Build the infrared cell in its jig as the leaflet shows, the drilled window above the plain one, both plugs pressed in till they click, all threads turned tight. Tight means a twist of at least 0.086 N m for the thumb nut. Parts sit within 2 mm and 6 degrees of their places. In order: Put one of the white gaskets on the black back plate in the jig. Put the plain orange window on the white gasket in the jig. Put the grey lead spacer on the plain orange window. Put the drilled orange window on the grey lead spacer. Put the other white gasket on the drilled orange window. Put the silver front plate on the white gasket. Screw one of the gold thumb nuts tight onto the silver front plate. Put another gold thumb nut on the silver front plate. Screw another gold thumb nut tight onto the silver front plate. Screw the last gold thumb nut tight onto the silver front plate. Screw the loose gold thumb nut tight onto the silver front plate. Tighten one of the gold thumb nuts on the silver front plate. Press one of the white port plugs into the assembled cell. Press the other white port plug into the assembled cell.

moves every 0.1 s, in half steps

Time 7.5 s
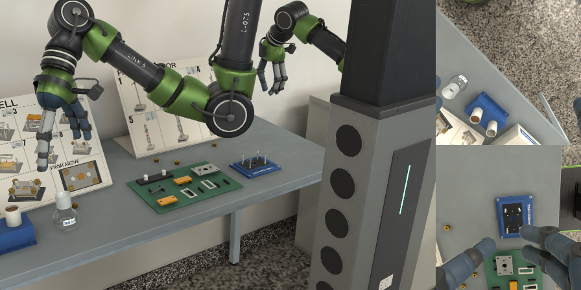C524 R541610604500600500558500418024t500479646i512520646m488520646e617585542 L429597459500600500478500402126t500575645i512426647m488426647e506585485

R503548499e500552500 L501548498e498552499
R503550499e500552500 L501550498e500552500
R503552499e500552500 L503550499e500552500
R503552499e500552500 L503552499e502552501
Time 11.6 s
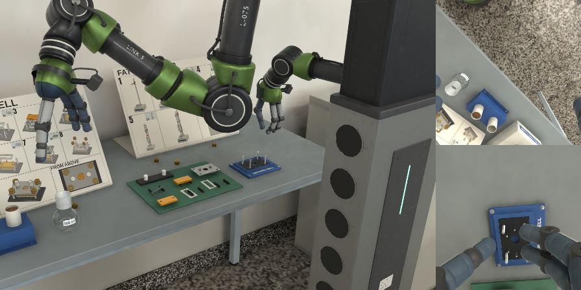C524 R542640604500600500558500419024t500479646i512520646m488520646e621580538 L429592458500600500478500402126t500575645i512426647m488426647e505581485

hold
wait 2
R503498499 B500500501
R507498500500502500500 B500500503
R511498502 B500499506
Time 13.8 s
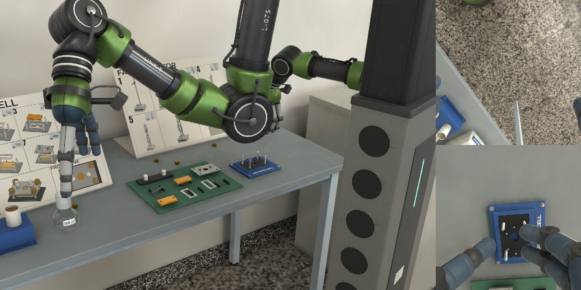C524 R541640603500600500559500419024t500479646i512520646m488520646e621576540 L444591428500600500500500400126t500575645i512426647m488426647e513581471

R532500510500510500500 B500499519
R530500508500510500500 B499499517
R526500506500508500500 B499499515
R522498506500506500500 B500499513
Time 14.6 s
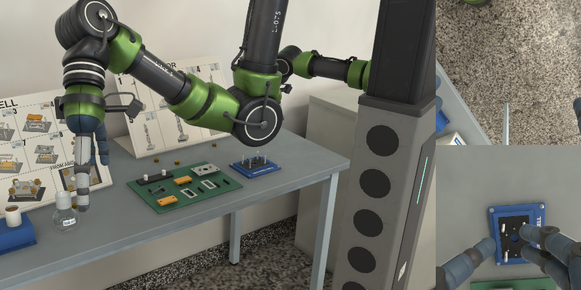C524 R541640603500600500558500419024t500479646i512520646m488520646e621575539 L452591419500600500508500400126t500575645i512426647m488426647e517581467

hold
hold
hold
hold
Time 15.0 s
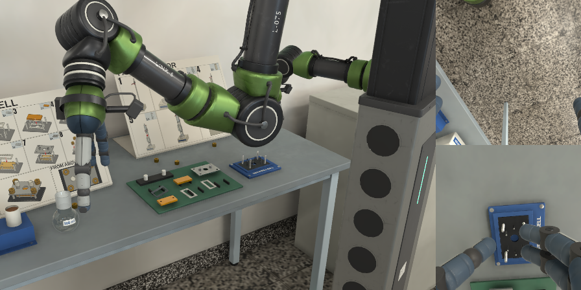C524 R541640603500600500558500419024t500479646i512520646m488520646e621575539 L452591418500600500509500400126t500575645i512426647m488426647e517581467

R498500499500502500500t500501500i500499500m500499500
R488504488500512500500t500503499
R473508475500524500500t500506498i500496499m500496499
R450516451500544500500t500502500i500499500m500499500
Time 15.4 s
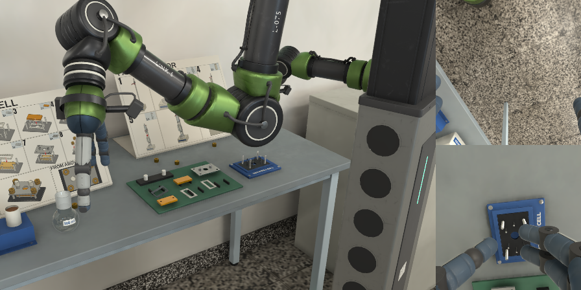C524 R539641601500600500553500415020t500482645i512518646m488518646e621575541 L452591418500600500509500400126t500575645i512426647m488426647e517581467

R428522434502564501500t500504499i500497499m500497499
R411526423502582501500t500498501i500501501m500501501
R402530418503592502500
R401532416502600501500
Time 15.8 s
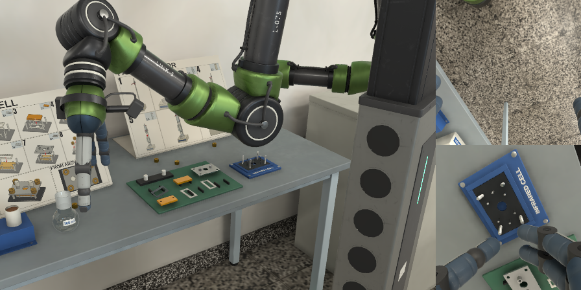C524 R526645589500600501513501401018t500482645i512518647m488518647e612579556 L452591418500600500509500400126t500575645i512426647m488426647e517581467

R402536414503602499500
R404536415501604498500
R407538417501604498500
R413538420498598499500
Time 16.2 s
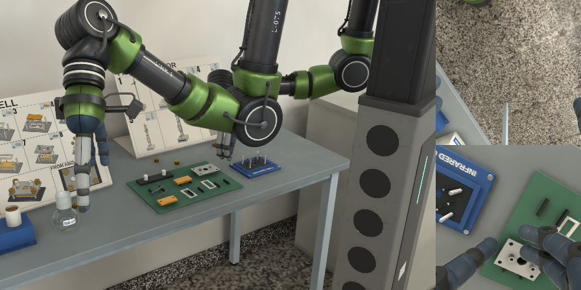C524 R509652575500600503454502411020t500481645i512518647m488518647e586581559 L452591418500600500509500400126t500575645i512426647m488426647e517581467

R420538427498590499500
R436532443498570499500
R455526459498552499500
R477514477498530499500
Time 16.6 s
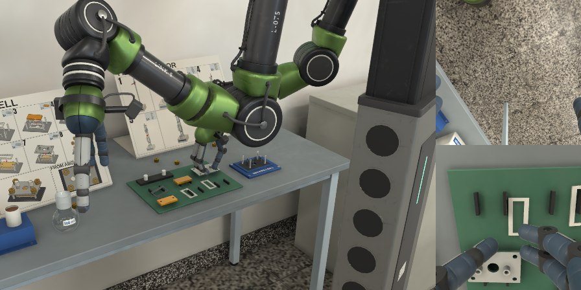C524 R496658564502600503420503440020t500481645i512518647m488518647e564577557 L452591418500600500509500400126t500575645i512426647m488426647e517581467

hold
R499500497
hold
hold
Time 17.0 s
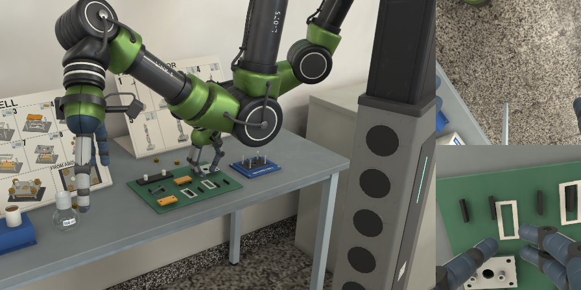C524 R495659563502600502417503445020t500481645i512518647m488518647e561576557 L452591418500600500509500400126t500575645i512426647m488426647e517581467

hold
hold
hold
R502500501
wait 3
R502512501
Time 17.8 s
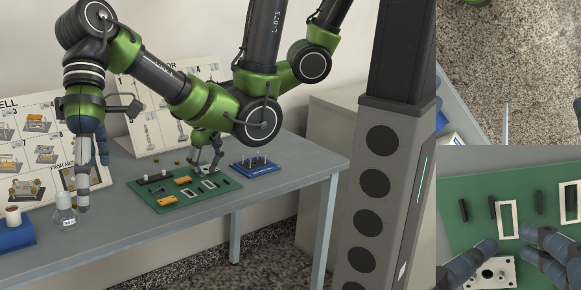C524 R495659563502600502417503445020t500481645i512518647m488518647e561576557 L452591418500600500509500400126t500575645i512426647m488426647e517581467

R503526499498500499500
R503532499
R504530498
R503524499
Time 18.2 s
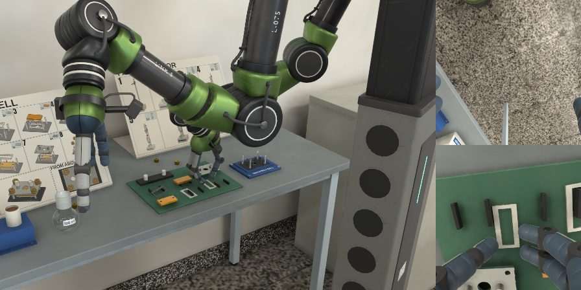C524 R495664562503600501417503445020t500481645i512518647m488518647e558575557 L452591418500600500509500400126t500575645i512426647m488426647e517581467

R503518499
hold
Rt500504500i500495500m500495500
R504504500t500505500i500495500m500495500
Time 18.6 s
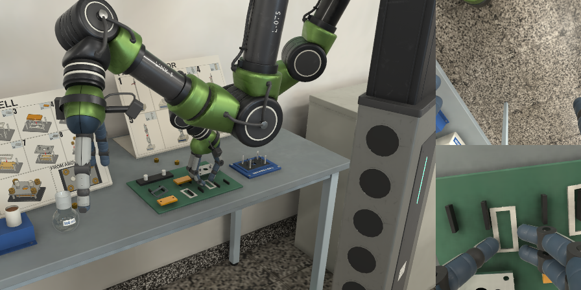C524 R495666562502600501417503445016t500483645i512516647m488516647e557574557 L452591418500600500509500400126t500575645i512426647m488426647e517581467

Rt500505500i500495500m500495500
R504504500500500500500i500498500m500498500
Rt500503499i500497499m500497499
Rt500506497i500495498m500495498
Rt500507497i500494498m500494498
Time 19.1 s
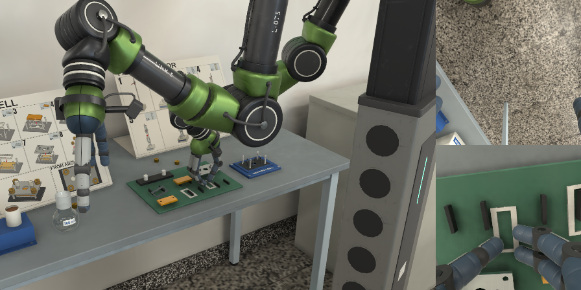C524 R495666562502600501417503445009t500486645i512512646m488512646e557574557 L452591418500600500509500400126t500575645i512426647m488426647e517581467

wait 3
R506502501
R506496501
R506490501
R503482502
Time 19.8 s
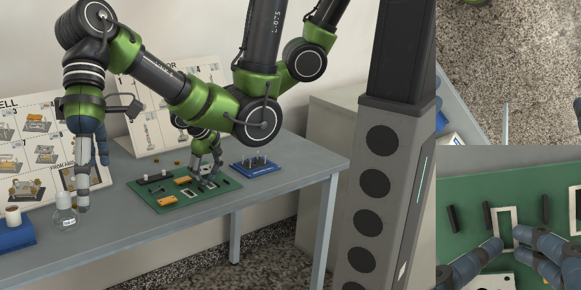C524 R495665562503600501417503445009t500487645i512512646m488512646e558575557 L452591418500600500509500400126t500575645i512426647m488426647e517581467

R502478501500498500500
R509476505502490501500
R514472511502478504500
R529466522506462506500
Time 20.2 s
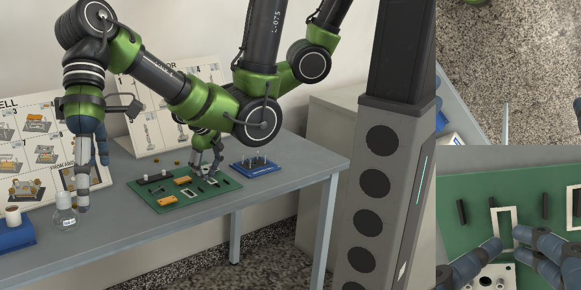C524 R496661563502600502420502440009t500487645i512512646m488512646e562576557 L452591418500600500509500400126t500575645i512426647m488426647e517581467

R540460531507446509500
R550460537509436512500
R553464541509430512500
R556468543508428514500
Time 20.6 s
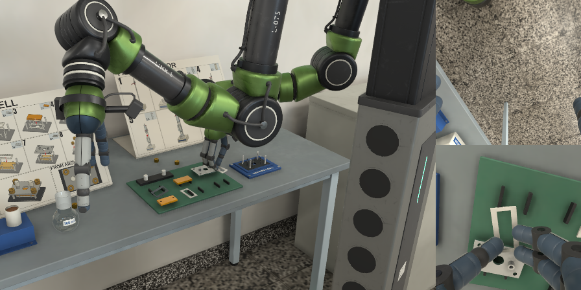C524 R503655569494600505445501417009t500487645i512512646m488512646e580581558 L452591418500600500509500400126t500575645i512426647m488426647e517581467

R555472544507426516500
R554474546504426516500
R554476546504428516500
R557478548501428517500
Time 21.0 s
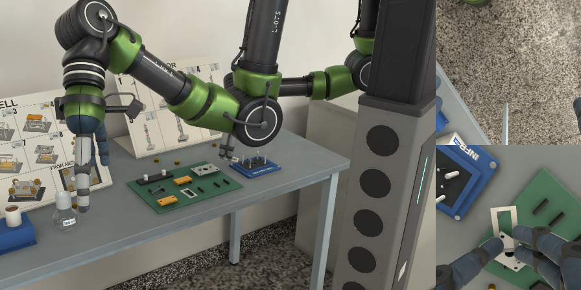C524 R511651576484599503485500401009t500487645i512512646m488512646e603581560 L452591418500600500509500400126t500575645i512426647m488426647e517581467

R560482547500428519500
R564488550498428520500
R564494550495430520500
R558502546493440519500
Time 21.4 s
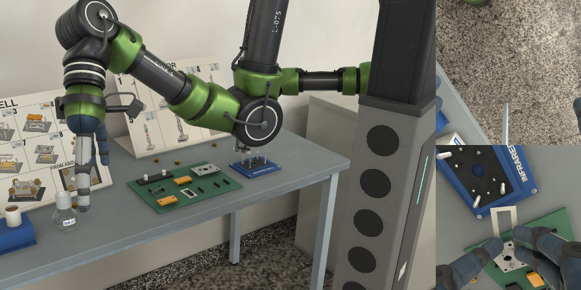C524 R521648584475597491528499404009t500487645i512512646m488512646e622576552 L452591418500600500509500400126t500575645i512426647m488426647e517581467

R549506543494450518500
R543512542495458516500
R538520539497468512500
R532532533498480511500
